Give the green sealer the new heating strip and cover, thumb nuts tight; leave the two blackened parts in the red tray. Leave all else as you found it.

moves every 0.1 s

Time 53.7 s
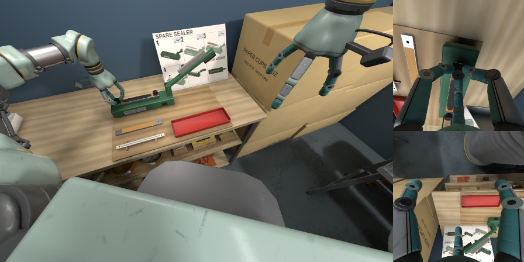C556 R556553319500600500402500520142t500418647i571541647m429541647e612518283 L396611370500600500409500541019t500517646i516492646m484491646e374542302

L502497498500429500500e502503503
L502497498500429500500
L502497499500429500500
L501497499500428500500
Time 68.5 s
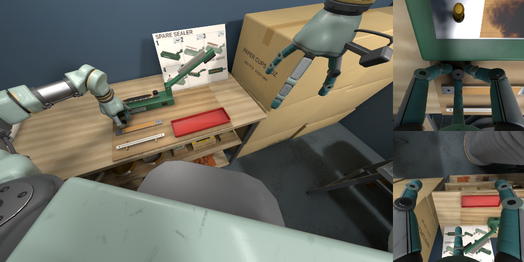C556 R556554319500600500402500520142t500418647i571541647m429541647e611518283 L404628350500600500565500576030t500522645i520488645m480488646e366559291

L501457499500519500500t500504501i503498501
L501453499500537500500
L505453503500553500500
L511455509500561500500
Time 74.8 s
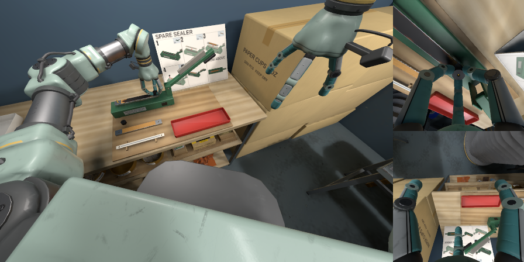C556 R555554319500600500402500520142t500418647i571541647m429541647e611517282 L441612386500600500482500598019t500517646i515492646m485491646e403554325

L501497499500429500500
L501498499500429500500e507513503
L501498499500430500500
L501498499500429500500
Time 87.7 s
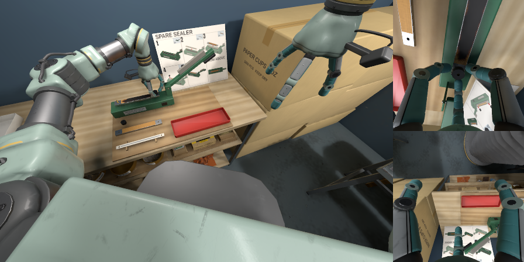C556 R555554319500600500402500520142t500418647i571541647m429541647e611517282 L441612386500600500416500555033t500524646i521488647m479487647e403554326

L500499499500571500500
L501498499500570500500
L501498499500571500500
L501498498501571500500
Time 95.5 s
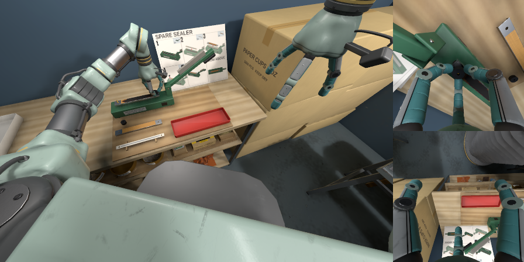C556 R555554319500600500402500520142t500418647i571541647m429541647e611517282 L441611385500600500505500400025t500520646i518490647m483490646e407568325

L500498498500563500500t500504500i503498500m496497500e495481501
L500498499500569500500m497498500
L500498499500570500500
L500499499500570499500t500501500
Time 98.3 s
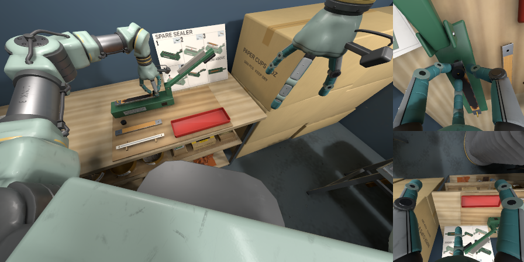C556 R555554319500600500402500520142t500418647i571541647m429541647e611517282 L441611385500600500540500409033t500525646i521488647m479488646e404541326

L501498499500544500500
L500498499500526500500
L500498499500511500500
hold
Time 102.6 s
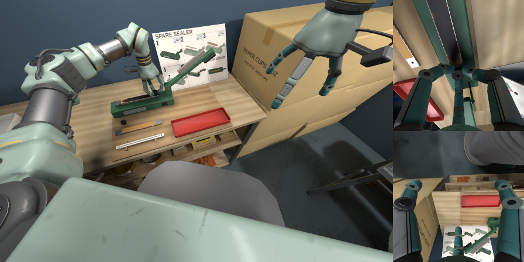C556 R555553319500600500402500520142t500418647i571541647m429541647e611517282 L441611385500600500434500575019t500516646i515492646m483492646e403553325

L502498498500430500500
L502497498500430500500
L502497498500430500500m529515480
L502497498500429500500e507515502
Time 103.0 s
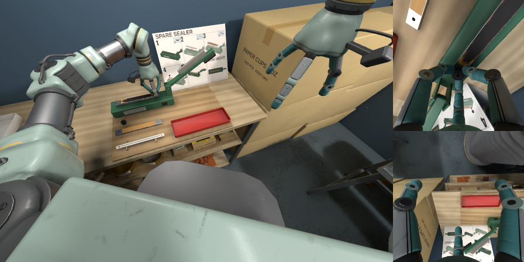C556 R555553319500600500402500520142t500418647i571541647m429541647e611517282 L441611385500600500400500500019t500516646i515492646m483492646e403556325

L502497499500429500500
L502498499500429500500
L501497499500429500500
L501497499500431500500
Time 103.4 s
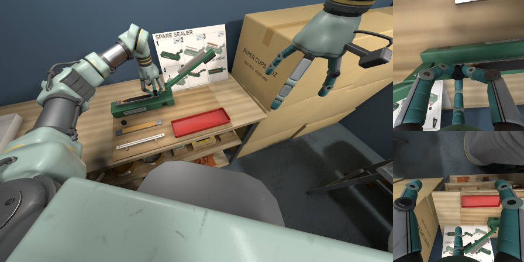C556 R555554319500600500402500520142t500418647i571541647m429541647e611518283 L441612385500600500435500424019t500516645i515492646m483491646e404562325

L501497499500439500500
L501497499500449500500
L500497500500456500500e511516502
L500498500500467500500
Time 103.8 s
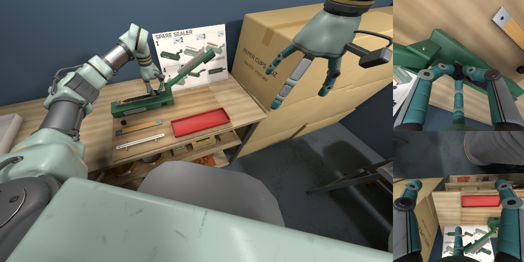C556 R555554319500600500402500520142t500418647i571541647m429541647e611517282 L441611385500600500496500400019t500516645i515492646m483492646e405565325

L500499499500480500500
hold
Lm531512480
hold
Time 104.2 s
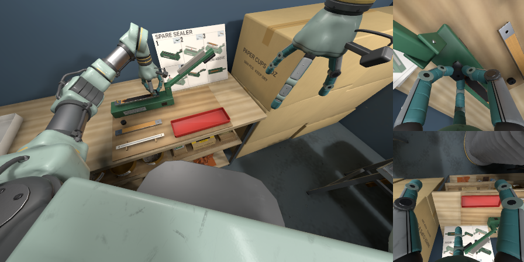C556 R555554319500600500402500520142t500418647i571541647m429541647e611517283 L441611385500600500514500401019t500516645i513488646m481495646e407568325

Lt500482490i475515483m531510480
Lt500491496i487508493m516505493
Lt500501500i499500500m500501500
Lt500502500i501499500m499500500
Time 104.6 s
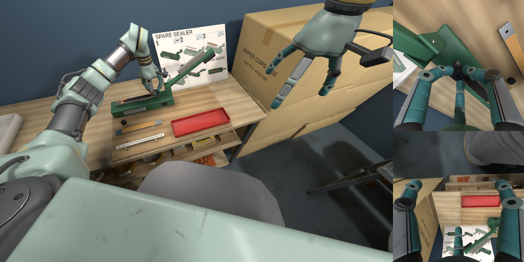C556 R555554319500600500402500520142t500418647i571541647m429541647e611517283 L441611385500600500513500401021t500517646i514488646m481494647e407568325

L499499499500501500500t500502500i502498500m498499500
L500499499500513500500t500503499i503498499m498498499
L500498498500532500500t500504500i505498500m497496500
L500498498500547500500t500505500i505499500m499496500e498486502
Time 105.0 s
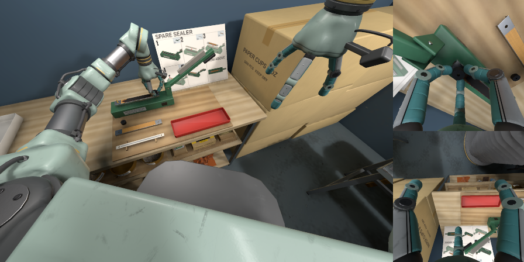C556 R555554319500600500402500520142t500418647i571541647m429541647e611517282 L441611385500600500499500400028t500521645i517486646m478492646e406567325

L500498498501552500500t500504501i504500501m500496500
L501498498500543500500i502501500
L501498499500527500500
L500499499500513500500i501501500m500499500
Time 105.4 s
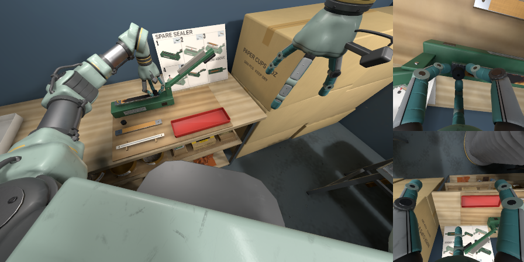C556 R555554319500600500402500520142t500418647i571541647m429541647e611517282 L441611385500600500449500414033t500525646i521487646m478488646e405563325

hold
L500498498500502500500
hold
hold
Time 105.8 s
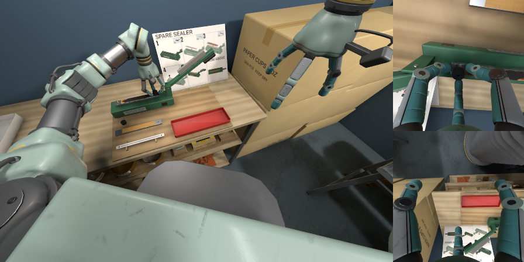C556 R555554319500600500402500520142t500418647i571541647m429541647e611517282 L441611385500600500445500417034t500525646i521488646m478488646e405563325

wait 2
Lt500496500i496502500m504502500
L500499499
Lt500496500i496502500
Lt500496500i496502500m504502500
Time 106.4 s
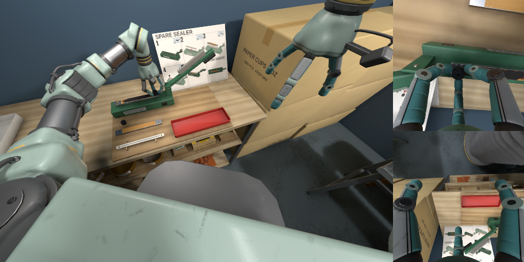C556 R555554319500600500402500520142t500418647i571541647m429541647e611517282 L441611385500600500445500417026t500521646i518489646m481490646e405563325

Lt500496500i496502500m504502500
Lt500496500i496503500m504502500
L501498499500499500500t500496498i495503497m505503497
Lt500488494i484509491m516509491
Lt500480488i475515482m526514482
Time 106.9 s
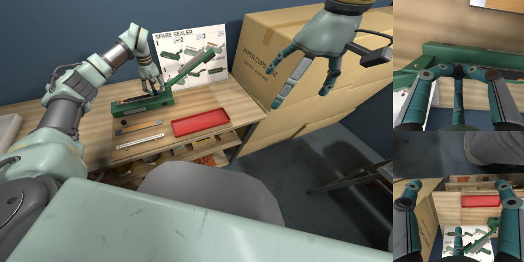C556 R555554319500600500402500520142t500418647i571541647m429541647e611517282 L441611385500600500445500416020t500518646i516491646m484491646e405563326

L500498499501496500500t500478488i473516481m527515481
L500498498501476500500
L500497498500456500500
L500497499500453500500
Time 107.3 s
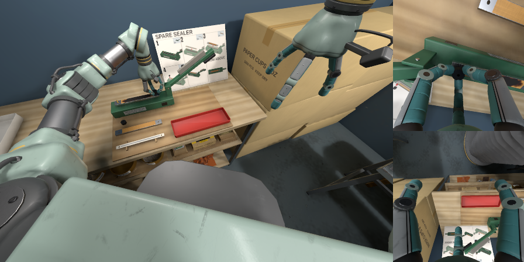C556 R555554319500600500402500520142t500418647i571541647m429541647e611517282 L441611385500600500467500406019t500517646i515491646m485491645e405564325

L500496499500462500500i473515481
L500495499500472500500
L501493498500478500500
L501494498500485500500
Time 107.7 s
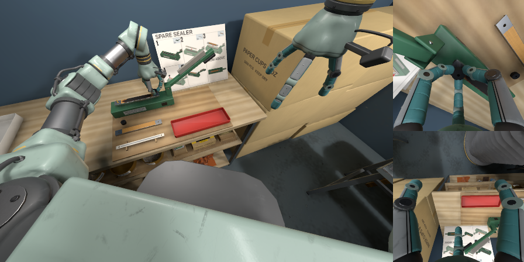C556 R555554319500600500402500520142t500418647i571541647m429541647e611517282 L441610386500600500507500400019t500517646i515491646m485491645e406565325

hold
hold
L500499499
hold
L500498499500501500500
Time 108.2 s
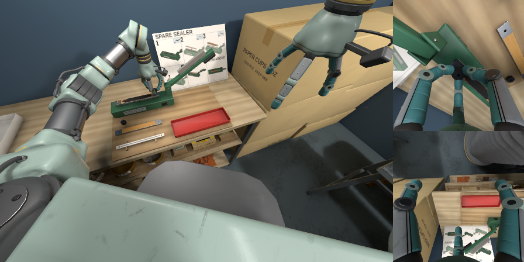C556 R555554319500600500402500520142t500418647i571541647m429541647e611517282 L441609385500600500513500401019t500517646i515491646m485491645e406566326

L500495499500506500500
L501491497501514500500
L503485491501529500500
L506482481500544500500
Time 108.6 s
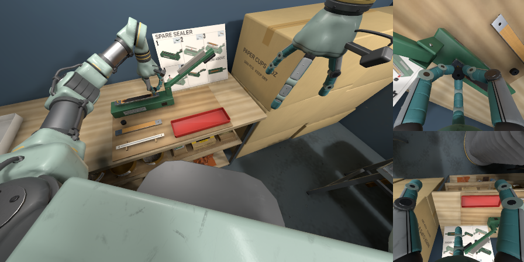C556 R555554319500600500402500520142t500418647i571541647m429541647e611517282 L442606384500600501491501400019t500517646i515491646m485491645e405564325

L511487468500555500500
L514497458500561500500
L515509456500564500500
L513518461499565500500
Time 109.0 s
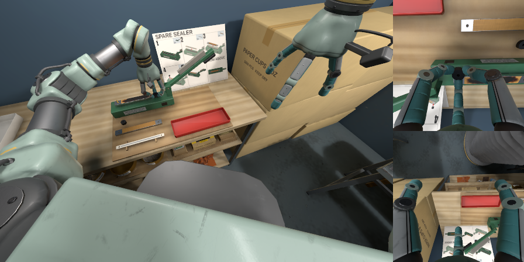C556 R555554319500600500402500520142t500418647i571541647m429541647e611517283 L446606371500600501426501433019t500517646i515491646m485491645e398562322

L509528473499565500500
L506535484499563500500
L503536492500556500500
L501532496500546500500
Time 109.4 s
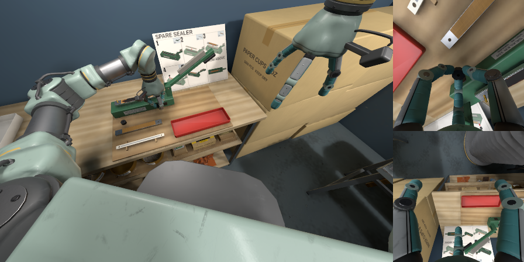C556 R555554319500600500402500520142t500418647i571541647m429541647e611517282 L448618366500600500400500499019t500517646i515491646m485491645e395565320

L500527498500529500500
L500523498
L500520499
L500517499
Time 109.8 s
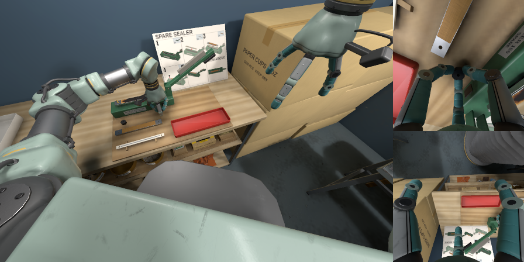C556 R555554319500600500402500520142t500418647i571541647m429541647e611517283 L448627365500600500402500518019t500517646i515491646m485491645e395569319

L500511499
L500506499
hold
hold
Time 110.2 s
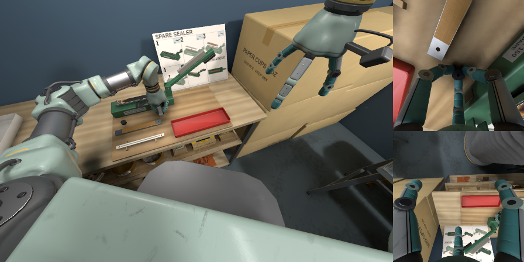C556 R555554319500600500402500520142t500418647i571541647m429541647e611517283 L448630366500600500402500518019t500517646i515491646m485491645e395571318

hold
Lt500489495i485508492m514508493
L501498499500501500500t500499500i499500500m501500500
Lt500501500i501499500m499499500
Lt500503500i502499500m498499500
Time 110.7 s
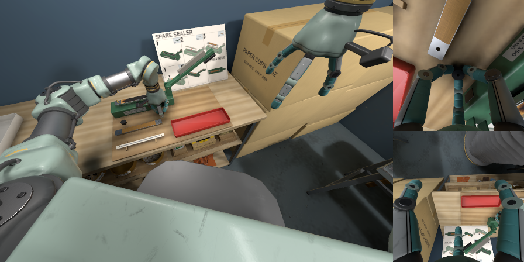C556 R555554319500600500402500520142t500418647i571541647m429541647e611517283 L448629366500600500402500518022t500518646i516490646m483490646e395570319

L500499499t500504499i503499499m498499499
L500497499t500508500i507496500m493496500
L500484499t500515500i513493500m487492500
L500469499t500513501m489493501
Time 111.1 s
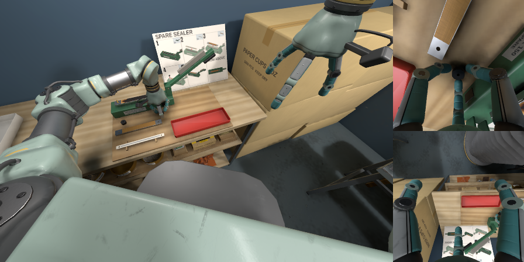C556 R555554319500600500402500520142t500418647i571541647m429541647e611517282 L448628366500600500402500518038t500527646i523486646m477486646e395570319

L499456499
L497450499500503500500m497498500
L487450503500513500500
L476454507500526500500m499500500
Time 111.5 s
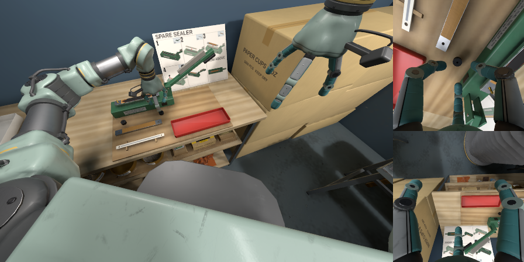C556 R555554319500600500402500520142t500418647i571541647m429541647e611517283 L447613366500600500403500523054t500535647i530482646m470482646e394560320

L461467513500540500500
L452481516500550500500
L448493518500554500500
L451497516500552500500
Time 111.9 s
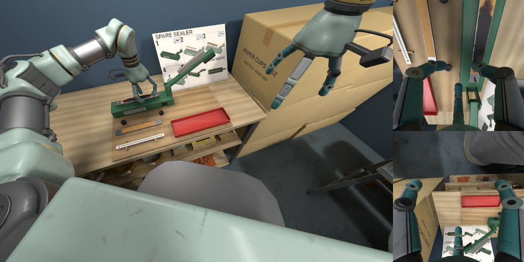C556 R555554319500600500402500520142t500418647i571541647m429541647e611517283 L432604371500600500428500570055t500535647i530482646m469482646e388551316

L461499513500542500500
L472498509501531500500
L484498505501518500500
L493498501501509500500
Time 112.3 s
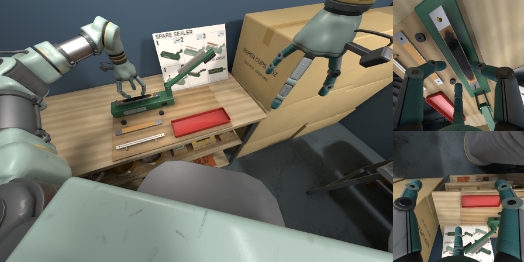C556 R555554319500600500402500520142t500418647i571541647m429541647e611517282 L420604376501600500463501593055t500535647i530482646m469482646e385548314

L498499499
L500499499500501501500
hold
hold
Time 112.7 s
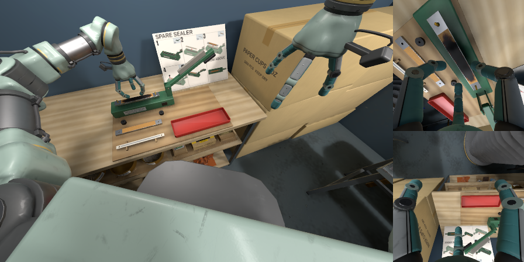C556 R555554319500600500402500520142t500418647i571541647m429541647e611517283 L419605376500600500466500594055t500535647i530482646m469482646e385548314

hold
hold
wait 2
L500505498
L500513498
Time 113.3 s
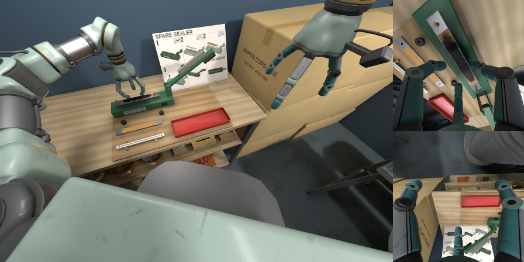C556 R555554319500600500402500520142t500418647i571541647m429541647e611517283 L419606376500600500466500594055t500535647i530482646m469482646e385549314

L500519498
L500520499
L500518499
L501516499
